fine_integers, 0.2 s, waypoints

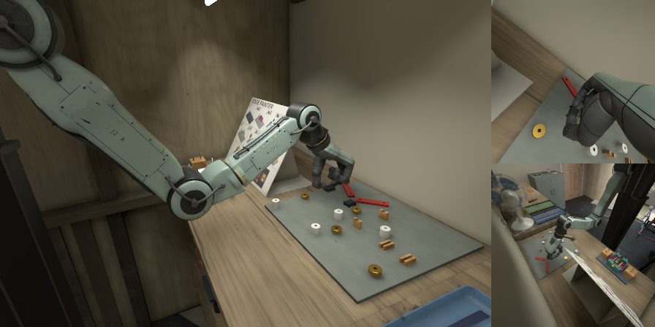R 679 237 880, -7 -2 -100, 96 29 -7, 9, tips 23 35 129, 24 74 131, 8 52 77, -13 49 70. Base. Camera 383 -501 1277, 6 93 -37, 99 -9 -7
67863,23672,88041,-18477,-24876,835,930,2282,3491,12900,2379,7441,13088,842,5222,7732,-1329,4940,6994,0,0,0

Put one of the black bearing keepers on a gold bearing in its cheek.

67863,23677,90165,-18470,-24870,859,0,2317,3932,12681,2487,6819,12807,841,5317,7616,-1328,5012,6786,3,-5,-1
